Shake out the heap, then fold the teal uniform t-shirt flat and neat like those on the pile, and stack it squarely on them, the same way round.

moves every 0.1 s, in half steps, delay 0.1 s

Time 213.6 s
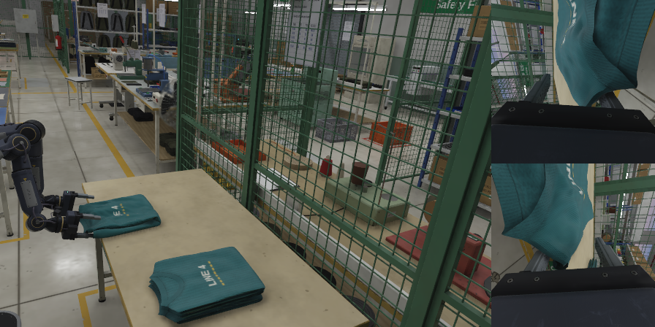C520 R357712597583529548525404514074e279628596 L331714648584526548477597487076e280621627

R498490498 L498488498
R498492498500500500497 L498488498
R498492498 L498488498
R500492500 L500486500
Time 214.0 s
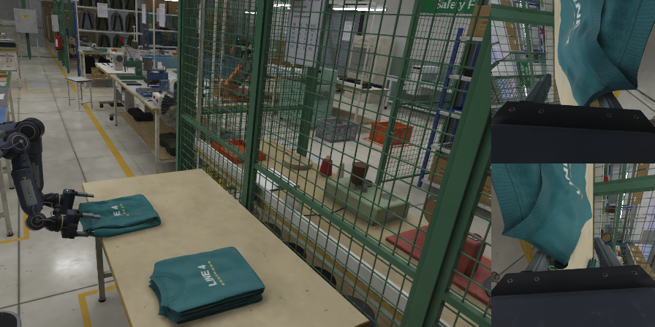C520 R357710597583529548525404514071e279626596 L331712647584526548477597487073e280618627

R500492500 L500486500
R498492500 L498488498502500500497
R498492498 L498488498
R500492498 L498488500
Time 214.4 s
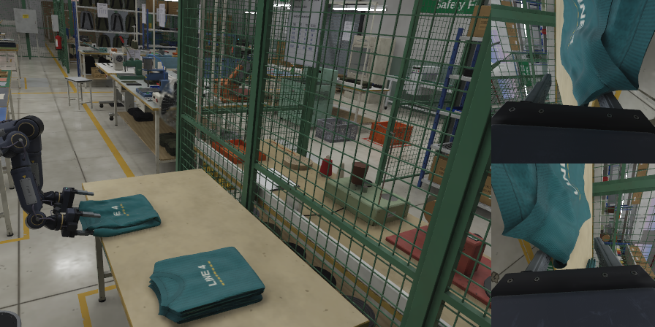C520 R357709597583529548525404514071e279625596 L331709647584526548477597488070e279616627

hold
hold
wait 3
R500500500500500500497 L500498498
R502500502 L504498500498500500500
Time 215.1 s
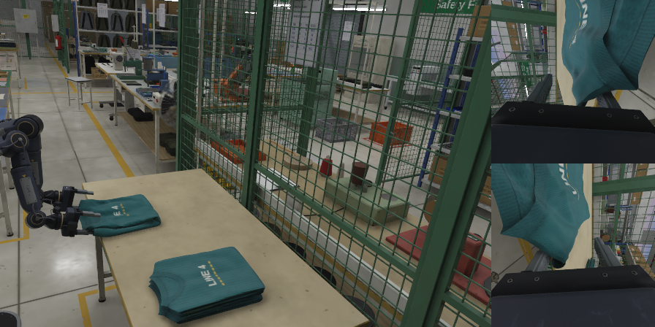C520 R357708597583529548525404514071e279625596 L331708648584526548477597488070e279615627

R506498503 L508500503
R509498505498502498500 L509500505
R509498505 L508498503
R504498504500500500500 L504498502498500500500
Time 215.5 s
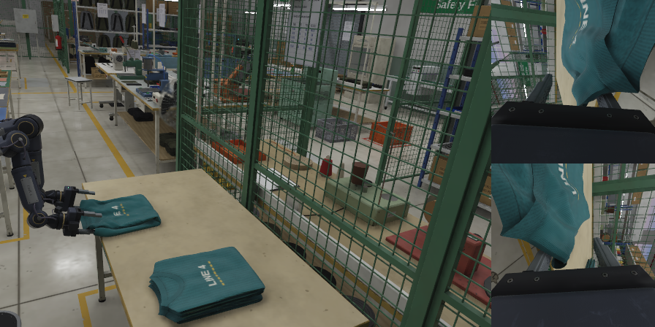C520 R359709598584529547525404514068e279625596 L333709648584526548477596487070e279615628

hold
hold
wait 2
R500500498500500500486 L500498500502500500485
R502500500500500500473 L502498500502500500471
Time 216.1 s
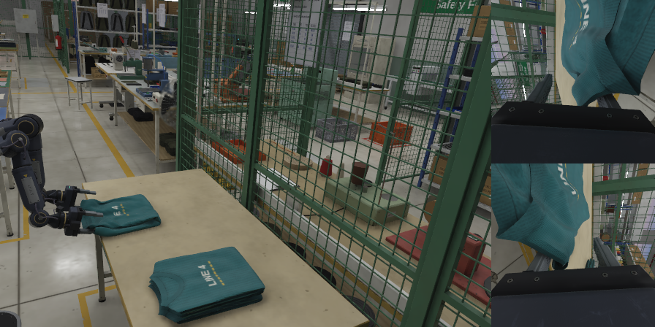C520 R359709598583529547525404514068e279625596 L333709649584527547477596486070e279615628

R502498500 L502498500500500500500
R502498500500500500460 L502498502500500500460
R502498500500500500460 L502498502500500500460
R502498502500500500460 L502498500500500500460
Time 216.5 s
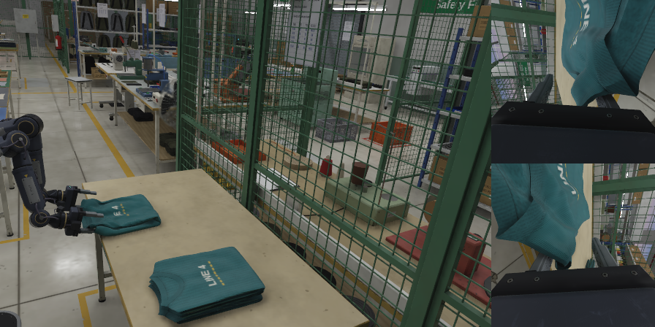C520 R360709599583529547525404515048e280625596 L334709649584527547477596487053e278615628

R502498502500500500472 L502498500500500500468
R502498500500500500490 L502498502500500500469
R502498500500500500490
R502498500500500500493 L502498500
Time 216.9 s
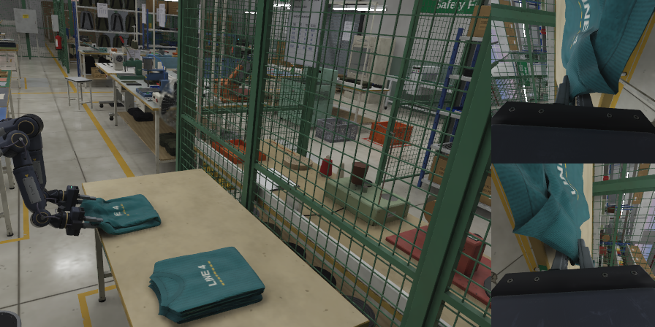C520 R361709599583529547525404515013e280624596 L335709649584527547477596486007e278615628

R500498500500500498493
R498498498500500498493
R498498498500500500495
hold
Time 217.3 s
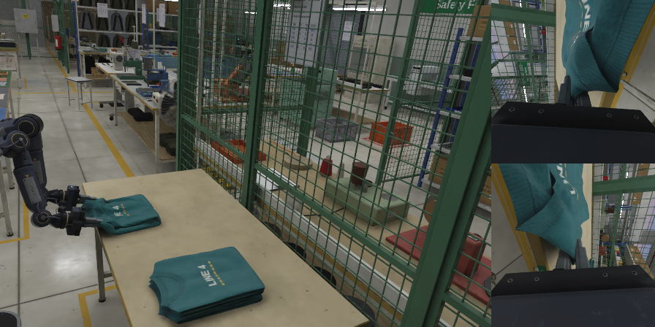C520 R361709599584529547524404515007e280625596 L335708650584527547477596486007e278615628

hold
hold
hold
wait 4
R502488502500500502500 L500488502
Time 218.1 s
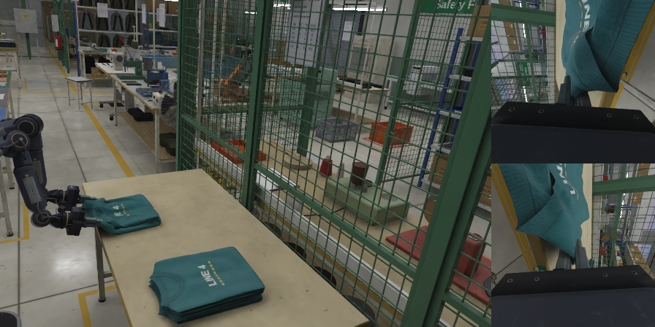C520 R361709599583529547525404515006e280624596 L335709649584527547477596486007e278615628

R506478503 L504478504498500502500
R508466503498500504500 L509464505497500506500
R513456505497500506500 L511456505497500506500
R515452506497500506500 L511454507497500506500
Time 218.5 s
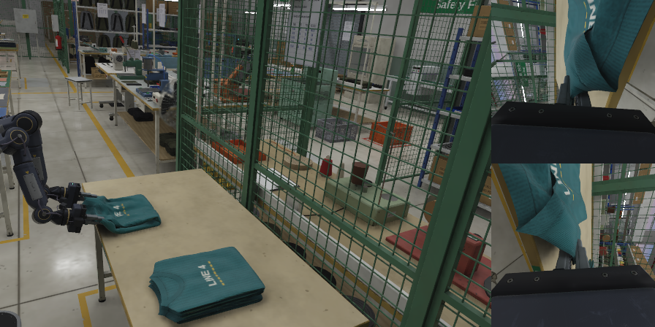C520 R363703600583532547527405516006e280616594 L337703651583530547474595485007e275607629

R513454507497500506500 L511454507495500507500e477448496
R513452507497500506500 L513452507495500507500
R515452506496500504500 L511452507497500506500
R515450508496500504500 L511450509497500508500
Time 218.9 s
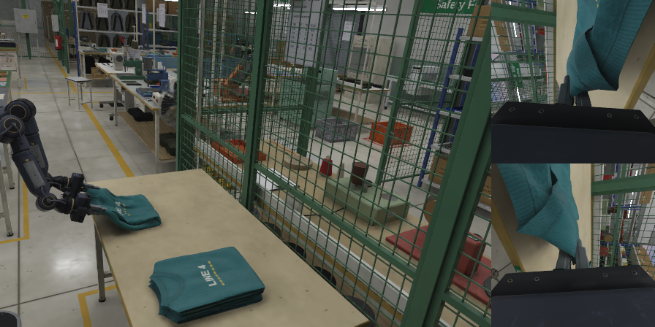C520 R366693602581536546532407518006e279604590 L340693652582535546470594482007e270595628

R513450509497500506500 L511450507497500508500
R513452507497500506500 L511452507497500506500
R515454504497500506500 L511454509495500507500
R513456505497500506500 L511456507495500507500
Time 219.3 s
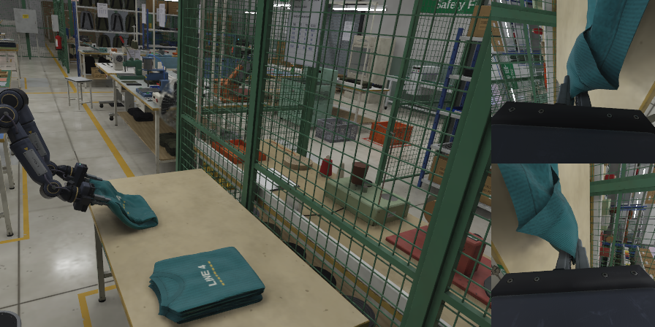C520 R370683604579541545536409520006e279593584 L342683654580541545464591480007e263586628

R511458505 L511460505497500506500
R509468505498500504500 L506468503
R504480504 L504478502498500502500
R502488500 L502488500
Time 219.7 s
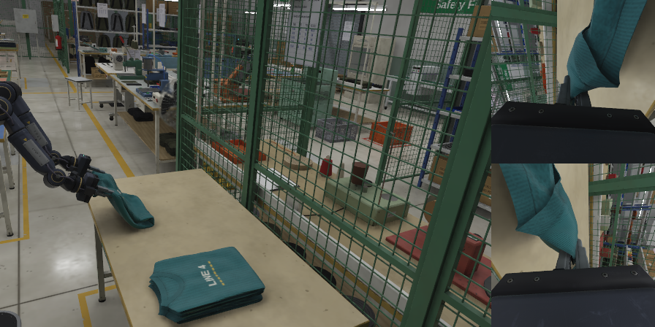C520 R373675605578545544539411522006e279586579 L344675655578545544461589478007e259581627

hold
hold
hold
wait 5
R502490502498500502500 L502488502498498504500
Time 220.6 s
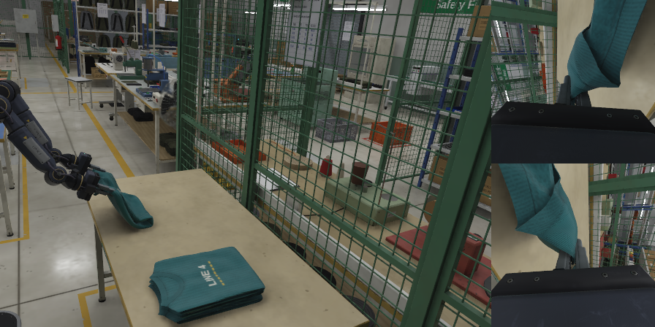C520 R373674605578545544539411522006e279586579 L345674656578545544461589478007e259581627

R509478505496500504500 L507478505
R513466509497500506500 L513466509497500506500e490484481
R515460508495500509500 L515460510495500509500e487480473
R517456508495500509500 L515454510495500511500e487480469
